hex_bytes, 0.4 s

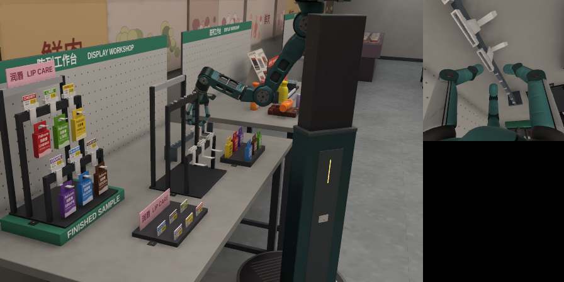R -62 580 2016, -15 99 -4, 22 -1 -98, 43, tips 0 -30 152, 26 15 152, -26 15 153. Base. Camera 700, 1 32 95, 100 -3 0

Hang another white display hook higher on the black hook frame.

7E36E68787F87E48B9B4C800800800800800800800800800800800800
